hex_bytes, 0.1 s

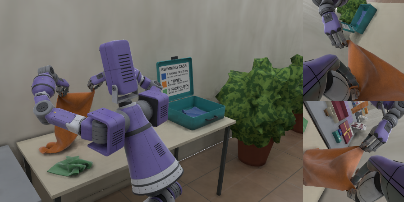R -378 533 1712, -40 77 49, -81 -6 -58, 0, tips 18 44 122, 23 57 126, 3 56 125, -12 51 121. L -548 532 1573, -30 88 36, -72 4 -69, 2, tips 16 -43 122, 21 -60 125, 4 -61 125, -13 -56 122. Base. Camera 922, 1 33 94, 100 -3 0

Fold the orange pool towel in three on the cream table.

79B7FA7997F77CD803FFF8008008008008008008008008008008008007BD7F07858027D6806FFF800800800800800800800800800800800800800800800
